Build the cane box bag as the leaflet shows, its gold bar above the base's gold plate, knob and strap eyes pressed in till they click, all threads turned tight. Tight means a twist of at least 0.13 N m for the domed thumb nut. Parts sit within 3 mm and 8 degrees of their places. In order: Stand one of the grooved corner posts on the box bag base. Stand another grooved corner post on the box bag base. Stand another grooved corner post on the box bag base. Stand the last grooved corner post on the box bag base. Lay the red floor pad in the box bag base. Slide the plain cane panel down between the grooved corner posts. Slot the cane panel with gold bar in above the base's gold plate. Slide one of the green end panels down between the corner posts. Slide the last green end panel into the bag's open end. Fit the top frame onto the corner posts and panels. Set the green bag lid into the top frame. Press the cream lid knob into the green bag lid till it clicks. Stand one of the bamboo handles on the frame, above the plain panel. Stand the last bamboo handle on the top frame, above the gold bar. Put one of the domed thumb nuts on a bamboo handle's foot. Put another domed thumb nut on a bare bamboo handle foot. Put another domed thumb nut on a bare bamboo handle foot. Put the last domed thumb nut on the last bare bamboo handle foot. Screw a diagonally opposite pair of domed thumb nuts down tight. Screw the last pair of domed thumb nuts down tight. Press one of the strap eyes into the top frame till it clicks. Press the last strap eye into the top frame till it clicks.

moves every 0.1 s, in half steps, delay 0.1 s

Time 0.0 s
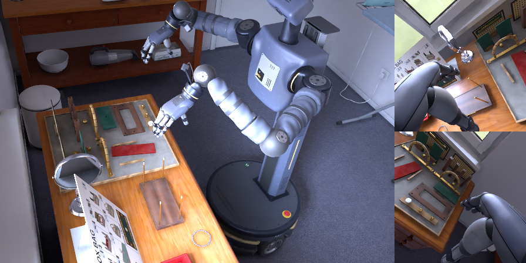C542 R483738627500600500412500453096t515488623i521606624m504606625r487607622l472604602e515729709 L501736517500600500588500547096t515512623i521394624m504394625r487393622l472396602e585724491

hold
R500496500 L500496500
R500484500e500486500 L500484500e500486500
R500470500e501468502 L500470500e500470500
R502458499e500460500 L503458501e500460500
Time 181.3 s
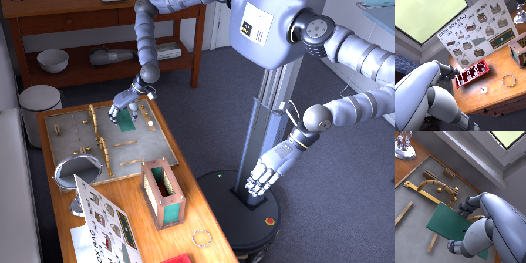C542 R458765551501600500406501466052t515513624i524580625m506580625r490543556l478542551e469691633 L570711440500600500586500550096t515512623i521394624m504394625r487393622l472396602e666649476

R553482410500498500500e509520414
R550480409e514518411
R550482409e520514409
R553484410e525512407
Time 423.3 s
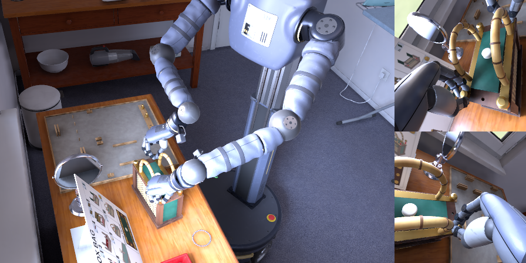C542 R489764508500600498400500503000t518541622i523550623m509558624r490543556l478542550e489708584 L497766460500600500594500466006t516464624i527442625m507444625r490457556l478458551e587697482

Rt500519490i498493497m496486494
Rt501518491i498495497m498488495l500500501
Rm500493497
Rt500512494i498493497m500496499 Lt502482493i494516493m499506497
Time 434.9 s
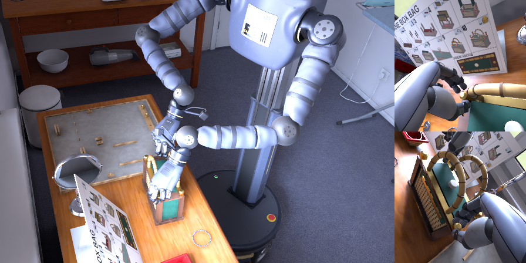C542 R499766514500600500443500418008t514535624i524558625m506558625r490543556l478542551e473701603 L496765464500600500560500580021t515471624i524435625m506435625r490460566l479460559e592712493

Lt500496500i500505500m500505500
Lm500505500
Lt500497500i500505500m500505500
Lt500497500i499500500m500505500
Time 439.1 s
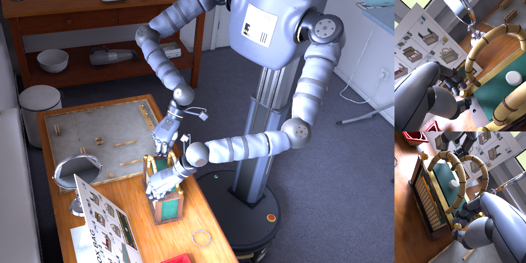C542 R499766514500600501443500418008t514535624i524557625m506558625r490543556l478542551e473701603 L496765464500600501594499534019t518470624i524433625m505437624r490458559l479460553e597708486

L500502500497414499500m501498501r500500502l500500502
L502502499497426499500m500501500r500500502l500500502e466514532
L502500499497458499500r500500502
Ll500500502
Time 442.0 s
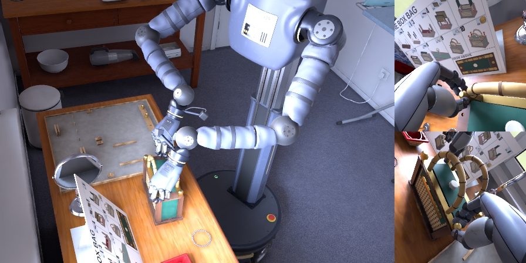C542 R499766514500600501443500418008t514535624i524557625m506558625r490543556l478542551e473701603 L496766464500600500562500579008t516465624i525442625m507441625r490459563l479461556e591712493

Lt501483494l500500498
Lr500500497l500500498
hold
Lr500499497l500499498
hold
L502498499500514500500
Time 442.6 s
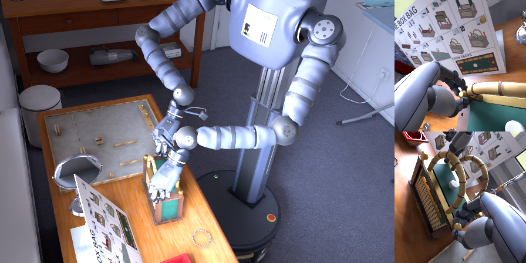C542 R499766514500600501443500418008t514535624i524557625m506558625r490543556l478542551e473701603 L496766464500600500562500579008t516465624i525442625m506442625r491459558l479460553e591712493

L502498499501540502500r499499498l500499499
L500498500501556502500t501482493i497511496
L500498500500562500500t501480492i497513496m500507497r499499499l500499499
L501498502500564500500t499477490i497515494m500508496r500499499
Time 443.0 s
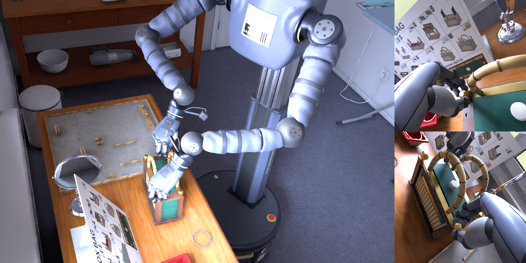C542 R499766514500600501443500418008t514535624i524557625m506558625r490543556l478542551e473701603 L496766464500600500586500552008t519464624i524440626m505443624r490458556l478458551e596709488

L501498502500562500500t497477490i497517493
L501498502500562500500i496518493
L501498502503564501500t495478491
Rm500491495 L499498503503550501500
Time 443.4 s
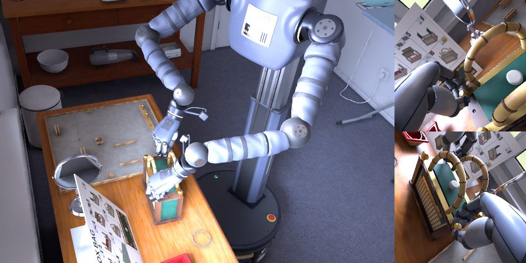C542 R499766514500600501443500418008t514535624i524557625m506557625r490543556l478542551e473701603 L496766463500600500600500507005t519462623i525440626m505445624r490457556l478458551e596703482

L500496504501524502500t495482492i495517493m501504498
Lt495479491i496519492
hold
Lt494479491i496520492
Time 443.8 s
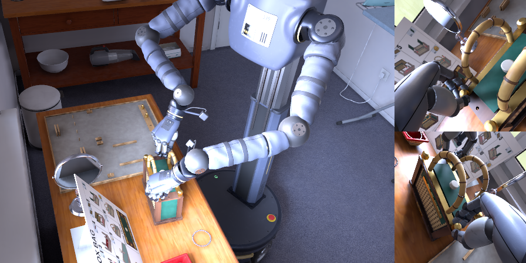C542 R499766514500600501443501418008t514535624i524557625m506558625r490543556l478542551e473701603 L496766463499600500600501497005t519462623i526439626m506446623r490457556l478458551e595702482

L501498506t496485494i496514495m500502498
Lt499496499i499504499m500501500
L501498506499502498500t500501500i500499500m500499500
Lt500502500i500498500m500498500
L501498506502492499500t500503500i500497500m500497500
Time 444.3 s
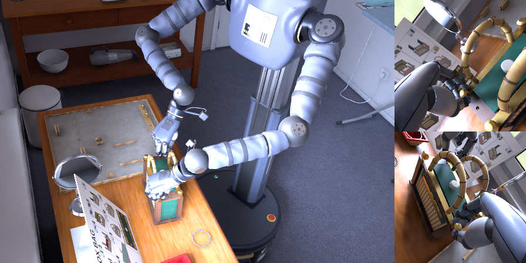C542 R499766514500600501443501418008t514535624i524557625m506558625r490543556l478542551e473701603 L496766463500600500600500497009t520465624i526437627m505443624r490457556l478458551e595702482

L502498506502464499500t500504500i500495500m500496500r500500501e514520512
L503500503499436498500t497506500i499497499m501494500r500503503l500500503
L503500503499420498500t497504500i499500499m501493500r500502506l501502505
L501500502500416500500t497502500m501494501r500501504l500501503
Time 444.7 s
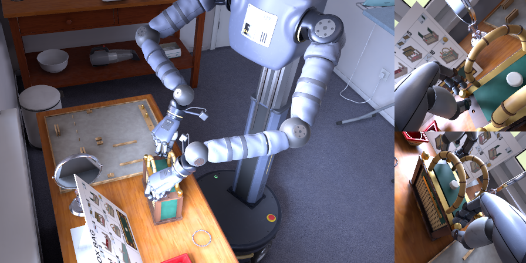C542 R499766514500600501443500418008t514535624i524558625m506558625r490543556l478542551e473701603 L496766464501600501593499536020t517470624i525434626m506436624r490460559l478459554e597707486

L500500500498414501500i499501500m501497501r500500503l500502504
L500498500498420501500t498501501i499501500m500501501r500500502l501502503e469522539
L499498498498448501500r500500502l501501503
Lr500500502
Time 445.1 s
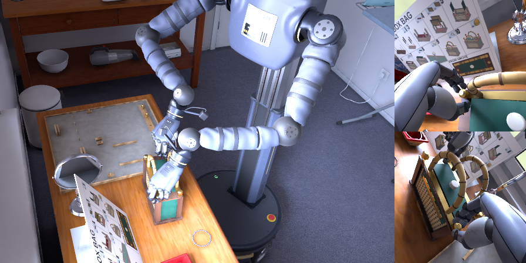C542 R499766514500600500443500418008t514535624i524558625m506558625r490543556l478542551e473701603 L496765464499600501563500578022t515471625i524435626m506435625r490460563l479461558e592712493

Rt501522492i498489496m500492497 Lr500500502l500500501
Rt501518494i498491497m501494498 L504500498r500500502l500500501
Rt501522492i498489496m500492497 Lr500500502
Rt502524490i497487495m500491496 L498500501
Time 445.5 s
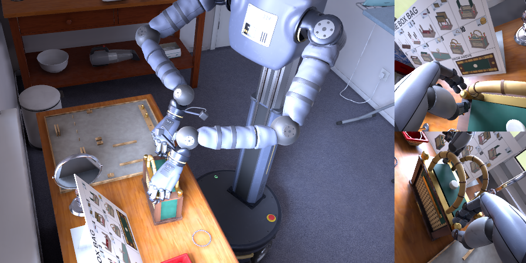C542 R499765514500600501443500418008t514535624i524558625m506558626r490543556l478542551e473701603 L496765464500600500562500579021t515472625i524435626m506435625r490460565l479461559e592712493

Rt502525489i497486494m500490495 L496500500499502498500
hold
hold
hold
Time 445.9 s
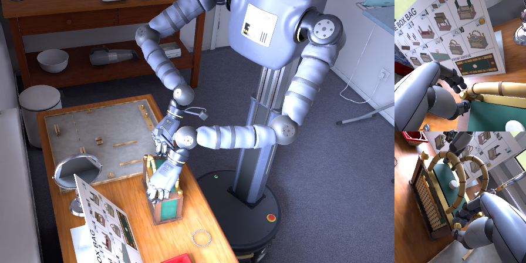C542 R499766514500600501443500418008t515535624i524558625m506558625r490543556l478542551e473701603 L495765464501600500563500578021t515472625i524435626m506435625r490460566l479461559e591712493

Lt500494500i500506500m500505500
hold
Lt500494500i500506500m500506500
Lt500494500i500502500m500506500
Lt500494498i499504499m500503499
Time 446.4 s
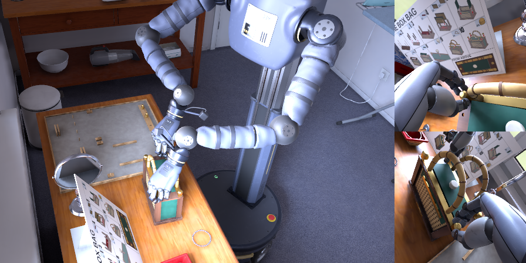C542 R499766514500600501443500418008t515535624i524558625m506558625r490543556l478542551e473701603 L495765464500600500562500578011t515466625i524440626m506441626r490460566l479461559e591712493

Lt502484494i498509497m500506496r500500498l500499498
Lt502478491i498512495m499509494r500500497l501500497
Lr500500497l501500497
Lt502479492i498512496m500510496r500500497l501499497
Lr500500497l501500498
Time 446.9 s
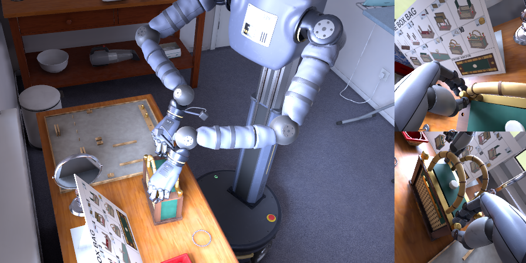C542 R499766514500600501443500418008t515535624i524558625m506558625r490543556l478542551e473701603 L495766464500600500562500578007t515464624i524441625m505442625r490460563l479461556e591712494

Lr500500497l500500498
hold
Lm499509496r500499497l500500498
hold
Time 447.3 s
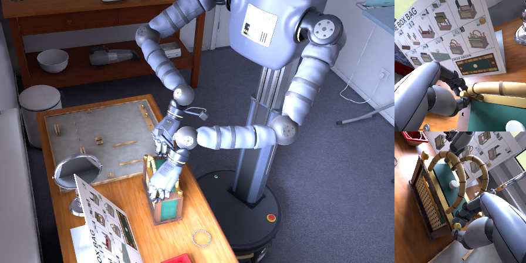C542 R499766514500600501443500418008t515535624i524558625m506558625r490543556l478542551e473701603 L495766464500600500562500578008t515464624i524441626m506442625r490460559l479460554e591712493

Ll500499498
L501498502r499499498
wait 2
L499498503501526502500i497512495r500498499l500499499
L498498501501552502500
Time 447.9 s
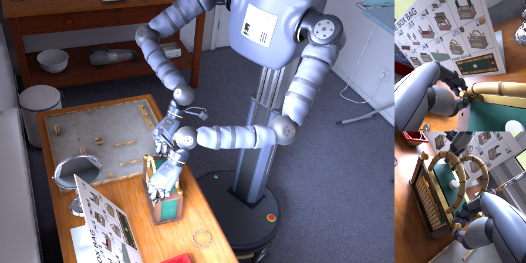C542 R499766514500600501443500418008t515535624i524558625m506558625r490543556l478542551e473701603 L495766464500600500564500577007t515464624i524441626m506442625r490458556l478459552e592711492

L500498500500562500500t502477490i497514494m500510495
L501498502500562500500t500478491i497515495m500509496
L501498502502562499500t498476490i497517494
L500496504503564501500t496474489i497519493m500510495
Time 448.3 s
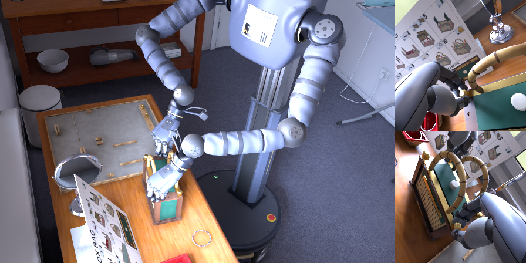C542 R499766514500600501443500418008t515535624i524557625m506558625r490543556l478542551e473701603 L495766464500600499591500541007t520463624i524438626m506444625r490457556l478458551e596707486

L500498504501564502500t496473488i497521492
L500498504500560500500t495473488i497522491
L500496504500538500500i496522491
L501496506
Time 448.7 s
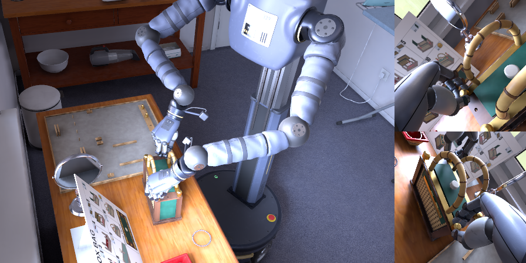C542 R499766514500600501443501418008t515534624i524557625m506558625r490543556l478542551e473701603 L495766463500600499600500498004t519462624i526438626m506447623r490457556l478458551e594702483

Lm500505497
hold
Lt498476489i494521492m500504498
Lt497488496i497510497m500502499
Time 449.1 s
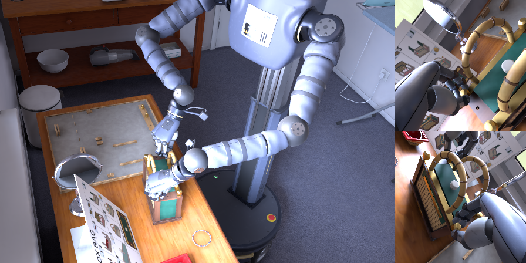C542 R499766514500600501443501418008t515534624i524557625m506558625r490543556l478542551e473701603 L495766463499600499600501496004t519462624i525438627m505447623r490457556l478458551e594702483

Lt500501500i501500500m501500500
Lt500502500i501499500m500498500
L501496506502500499500t500503500i500497500m500497500
L499498509502480499500t500503500i500497500m500496500e508512508
L499498507502448499500t499506500i499496499m501492500r500502502l500501502e516528517
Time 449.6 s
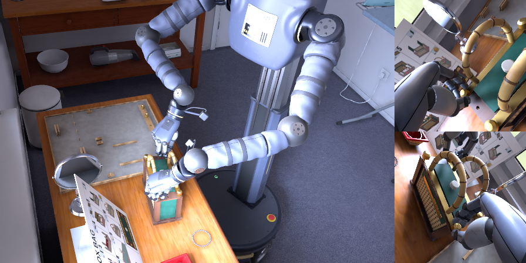C542 R499766514500600501443501418008t515534624i524557625m506558625r490543556l478542551e473701603 L495765463500600500600500498010t519465624i526435627m505444624r490457556l478458551e595703483

L501498506502426499500t497505500i498499499m501491501r500501504l500501503
L501498506500418500500t497504500i498501499m501491501r500503504l501503504
L501500502497416499500m501494500r500501505l501501505
L500502500499414498500t499501500m500499500r500500504
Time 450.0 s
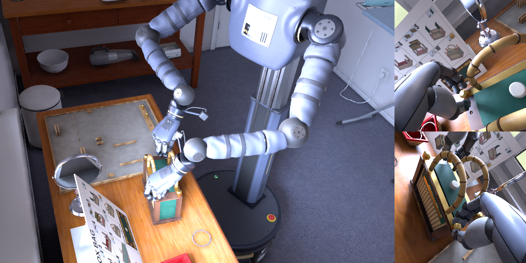C542 R499766514500600501443500418008t515535624i524557625m506558625r490543556l478542551e473701603 L495765465500600501587500549021t516470624i524434626m506434625r490460560l478461555e595710490

L501500497500432500500m500502500r500500504l500500503e470512530
L501500497497464499500i500501500r500500502
Lr500500502l500500502
Lr500500502
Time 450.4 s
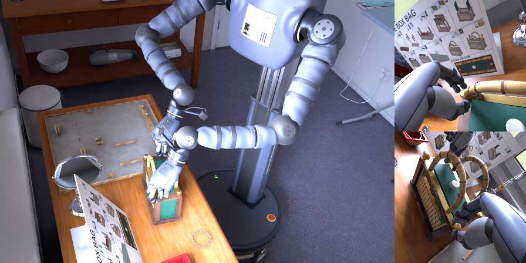C542 R499766514500600501443500418008t515535624i524557625m506558625r490543556l478542551e473701603 L495765465500600500562500578021t516471624i524435626m507435625r490460564l478461558e591712494

Lt499500500
L502500499
hold
L504502498
hold
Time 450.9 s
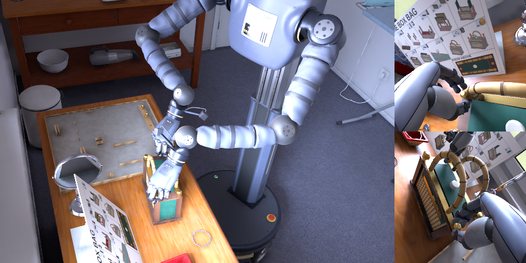C542 R499766514500600501443500418008t515535624i524557625m506558625r490543556l478542551e473701603 L495765464500600500562500578021t515471624i524435626m507435625r490460566l478461560e591712494

hold
Li499501499
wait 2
L497500499500502500500
L496500500501504502500i500501500
L496498502
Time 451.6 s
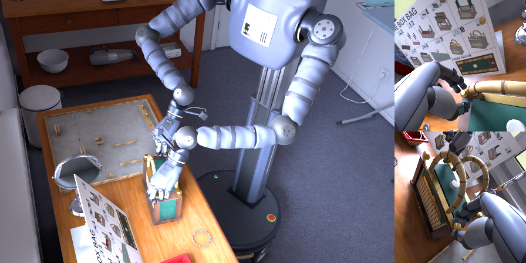C542 R499766514500600501443500418008t515535624i524557625m506558625r490543556l478542551e473701603 L495765464500600500563500578021t515471624i523435625m507435625r490460566l478461560e591712494

L500498500500502500500
hold
hold
Lt500497500i500503500m500503500
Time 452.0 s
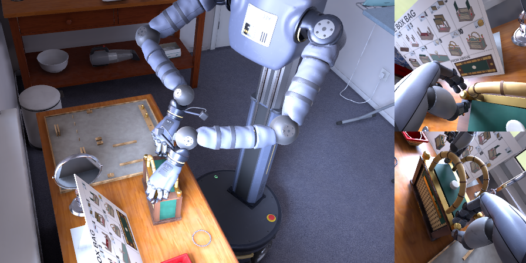C542 R499766514500600501443500418008t515535624i524557625m506558625r490543556l478542551e473701603 L495765464500600500564500577020t515471624i523436625m507435625r490460566l478461560e591712494

Lt500496500i500504500m500504500
Lt500496500i500504500m500504500
Lt500496500i500499500m500504500
Lt500496500m500504500
Lt500501500m500504500
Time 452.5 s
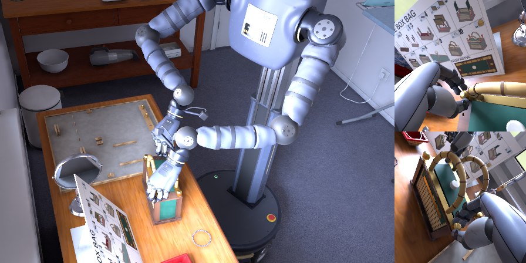C542 R499766514500600501443500418008t515535624i524557625m506558625r490543556l478542551e473701603 L495765464500600500564500577013t515467624i524437625m507440625r490460566l478461560e591712493

Lt501496498i500503499m500502499
Lt502486495i499508498m499505497r500500497l501500498
Lt502482494i499510497m499507496
Lr500500497l501500497
Lr500500497
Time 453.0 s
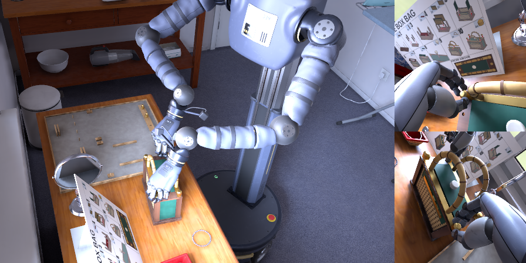C542 R499766514500600501443500418008t515535624i524557625m506558625r490543556l478542551e473701603 L495765464500600500564500577008t515464624i524439625m506442624r490460563l479461557e591712494

Lt501485495r500500497l501500498
Lr500500497l500500498
Lr500500497l500500498
hold
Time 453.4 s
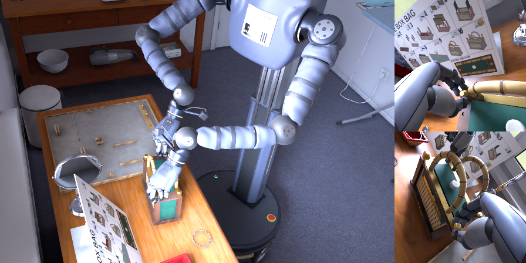C542 R499766514500600501443500418008t515535624i524557625m506558625r490543556l478542551e473701603 L495765464500600500564500577008t515464624i524439625m506442624r490460559l479461554e591712494

Lr500499497l500499498
hold
hold
L498496501r499499499l500499499
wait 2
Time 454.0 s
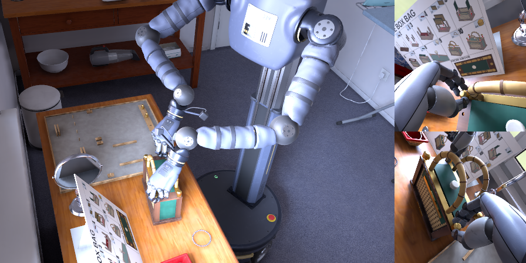C542 R499766514500600501443500418008t515535624i524557625m506558625r490543556l478542551e473701603 L495765464500600500564500577008t515464624i524439625m506442624r490458557l478459552e591712494

Lr500499499l500499499
hold
L500496500500514500500r500499499
L500496500500538500500
L500496500500556500500t502483494i498510497m500507497
